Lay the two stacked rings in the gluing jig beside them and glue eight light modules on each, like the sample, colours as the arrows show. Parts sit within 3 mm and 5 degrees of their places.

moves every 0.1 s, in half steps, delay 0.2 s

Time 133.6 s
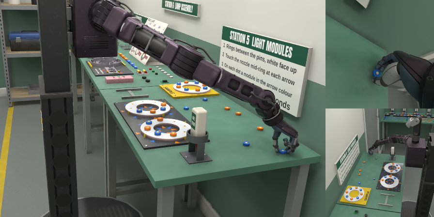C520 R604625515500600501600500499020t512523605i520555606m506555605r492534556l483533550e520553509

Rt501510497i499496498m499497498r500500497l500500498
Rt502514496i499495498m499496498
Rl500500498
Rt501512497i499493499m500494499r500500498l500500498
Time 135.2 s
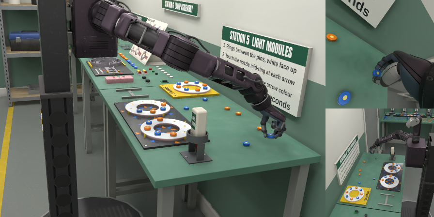C520 R592614524500600500599500510017t513523604i520553605m505553605r492534548l482534543e514544497

R404500559500474502500t500513496r499501499l500501499
R397500554501474502500
R395500543502474500500
R391502534500472500500
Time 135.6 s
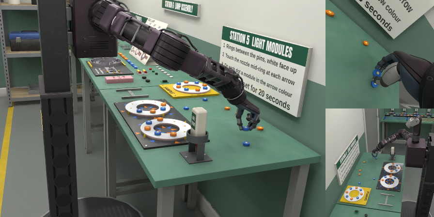C520 R574614537501600499596500528017t512523604i520553605m505553605r492535547l482535543e507542490

R390502523500472502500
R386502514500474502500
R388500506501474502500
R388502502501474502500
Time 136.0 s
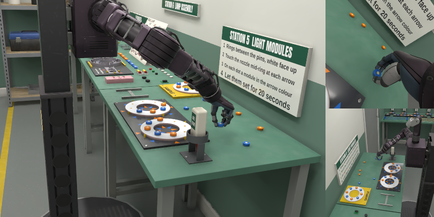C520 R552614543501600500589500545017t512524604i520553605m505554605r491535547l482535543e499539484

R391504501500474502500
R407512501500480500500
R434522501500486500500
R465528502500492502500
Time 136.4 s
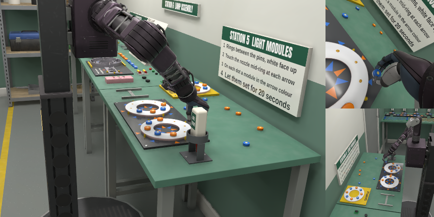C520 R530615543500600500580500560017t512524604i520553605m505554605r491535547l482535543e490534478

R487526503
R498520501
hold
hold
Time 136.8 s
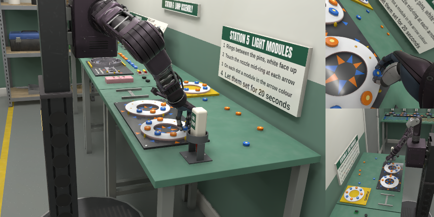C520 R524620543500600500577500563017t512524604i520553605m505554605r491535547l482535543e489534478

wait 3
R501500502
hold
R501500502
hold
hold
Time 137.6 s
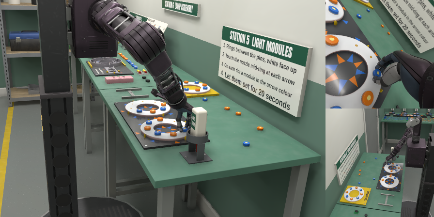C520 R524620543500600500577500563017t512524604i520553605m505554605r491535547l482535543e489535478

hold
R500502502t501506499i499497499m500497499
R498502501500498500500t500501500i500499500m500499500
Rt500498500i500502500m500502500
Rt500496500i500504500m500504500
Rt500490500i500512500m500512500r500500501l500500501
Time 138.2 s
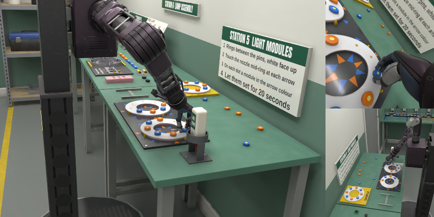C520 R524621543500600500577500564019t512522604i520554605m505554605r491535547l482535543e490535478

R500498502t501489500i500512500m500512500r500499505l501497502
R500494502t501493500i500509500m500509500r500499504l501498504
R501488502m500503500l500499503
R511480505r500500502l500500502
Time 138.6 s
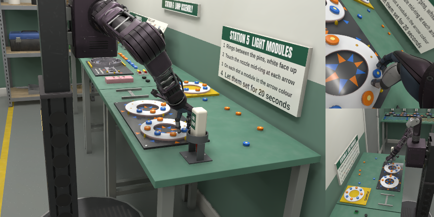C520 R524621543500600500577500564039t512513604i520565605m505565605r491534549l482534544e489535478

R525472508l500500503
R550474516r500500502
R575480524
R594488528r500500502l500500502
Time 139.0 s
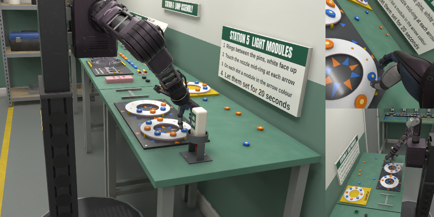C520 R527616544500600500577500564042t513512604i520567605m505567605r491534552l482533547e489534478

R600494530e554522533
R601498532r500500502e557522538
R603498533e559522545
R600500530e555520546
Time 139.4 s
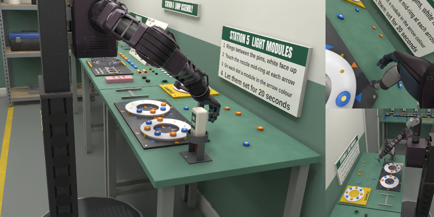C520 R546614549499600500577500564042t513512604i520567605m505567605r491534554l482533550e497538482

R600498530500502498500e554518550
R600498530e553514554
R600498530e557512563
R600500530
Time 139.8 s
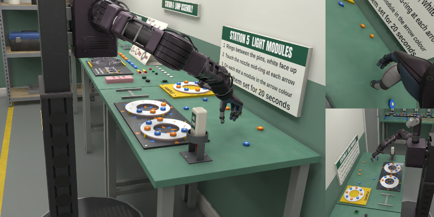C520 R566614555499600500577500564042t513512604i520567605m505567605r491534555l482533550e509542492

R600504530
R594512528
R584522526
R556532517
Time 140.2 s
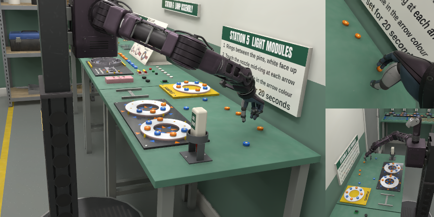C520 R587615561499600500577500564042t513512604i520567605m505567605r491534555l482533550e520545506

R529536509
R510524502
hold
R498500500
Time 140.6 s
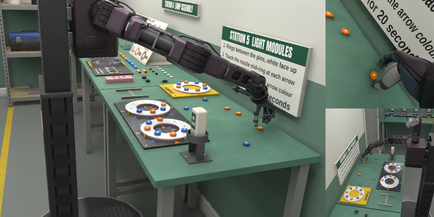C520 R598621564499600500577500564042t513512604i520567605m505567605r491534555l482533550e526551520

hold
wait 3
R496498499
hold
hold
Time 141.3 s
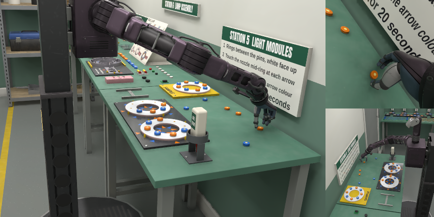C520 R598622564500600500577500564042t513512604i520567605m505567605r491534555l482533550e526552521

R496498501
hold
hold
R498508501t500512500i500488500m500488500
R498518501
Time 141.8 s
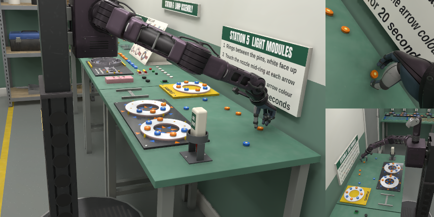C520 R598622564500600500577500564042t513512604i520567605m505567605r491534555l482533550e526552520

R498520501t500511500i500488500m500488500
R498512501
Rt500499500i500496500m500496500
Rt500503499i500498499m500498499
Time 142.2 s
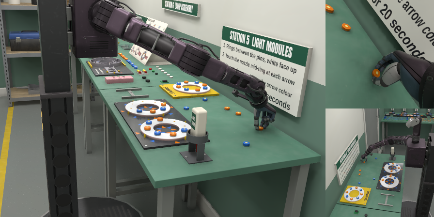C520 R598625564500600500577500564021t513522604i520556605m505556605r491534555l482533550e525554522

Rt501509498i499496499m500497498r500500498l501500498
Rt501514496i499496498m500496497
Rm500496498r500500498
Ri499493498m500494498r500500498l501500498
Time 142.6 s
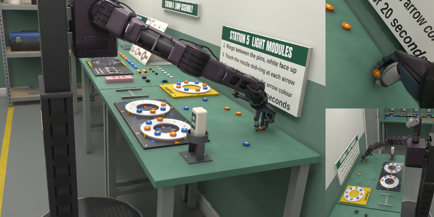C520 R598625564500600500577500564019t513522604i520553605m505553605r491534555l482533550e525554522

Rr500500498
Rm500493498r500500498l500500498
Rr500500498l500500498
R498490501
R498474501t501512497r500500498l500500498
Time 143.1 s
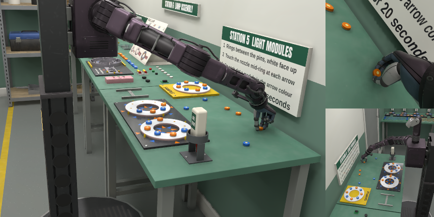C520 R598625564500600500577500564017t513524604i520554605m505553605r492534551l482533546e525554522

R485456501500496500500
R464446498500488500500
R434452493500478500500t501513497r500501498l500501499e478460429
R412468491500470500500e468466425
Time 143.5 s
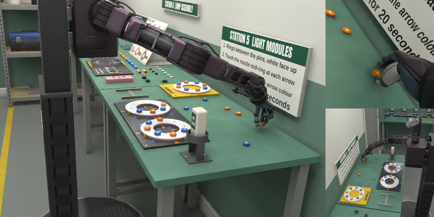C520 R596620564500600500576500565017t513523604i520553605m505553605r492534549l482533544e525552519

R395484492500466500500
R391494493500464500500
R389498490500462502500
R389500490500462502500
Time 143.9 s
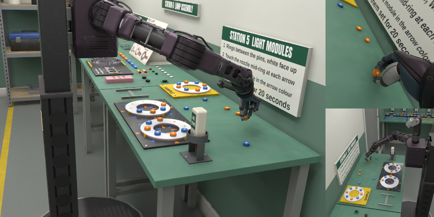C520 R579614562501600500561500579017t513523604i520553605m505553605r492535548l482534544e519545505

R389500490500462502500
R389500492501462502500
R389500492501462502500
R389500492500462500500
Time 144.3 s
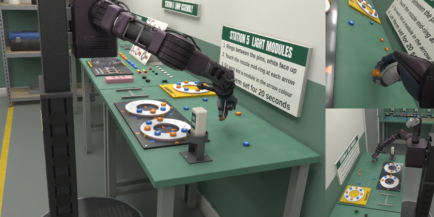C520 R557614560501600499539500592017t513523604i520553605m505553605r492535548l482534544e511543494

R393502491500462500500
R393504491500462502500
R411512493500470502500
R441522496500480502500
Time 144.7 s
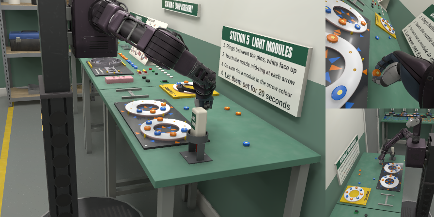C520 R535614558501600500514500599017t513523604i520553605m505553605r492535548l482534544e503540486

R469528499500488500500
R487526501
R495518503
hold
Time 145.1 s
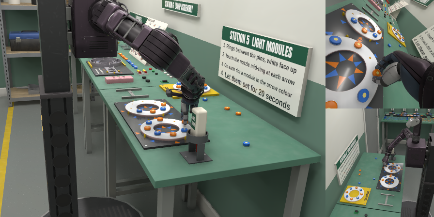C520 R524619556501600500501500600017t513523604i520553605m505553605r492535548l482534544e499540484

R500502502
Re502496500
hold
hold
